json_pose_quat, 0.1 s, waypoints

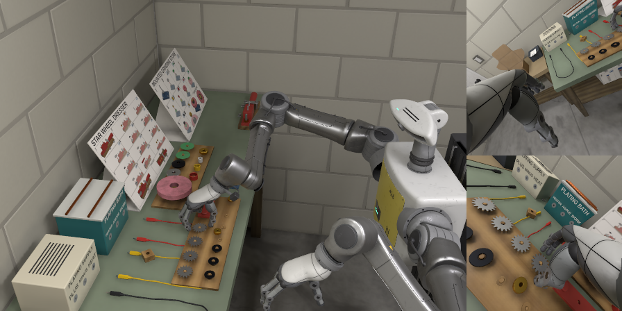R 701 -62 34, 3 0 -100, 100 9 3, 55, tips 13 15 134, 26 86 136, 7 87 136, -11 44 72. L 462 402 201, 0 0 -100, -100 0 0, 104, tips 9 10 133, 25 -112 135, 7 -113 135, -11 -113 131. Base. Camera 610 1180 1083, -1 -85 -53, -100 2 0
{"right": {"position": [0.701, -0.062, 0.034], "rotation": [0.011, 0.676, 0.737, 0.008], "gripper": 0.055, "thumb": [0.013, 0.015, 0.134], "index": [0.026, 0.086, 0.136], "middle": [0.007, 0.087, 0.136], "ring": [-0.011, 0.044, 0.072]}, "left": {"position": [0.462, 0.402, 0.201], "rotation": [0.001, 0.707, -0.707, 0.000], "gripper": 0.104, "thumb": [0.009, 0.010, 0.133], "index": [0.025, -0.112, 0.135], "middle": [0.007, -0.113, 0.135], "ring": [-0.011, -0.113, 0.131]}, "base": [0.000, 0.000, 0.000]}

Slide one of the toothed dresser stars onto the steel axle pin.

{"right": {"position": [0.702, -0.061, 0.027], "middle": [0.007, 0.086, 0.136]}, "left": {"position": [0.461, 0.402, 0.202]}}
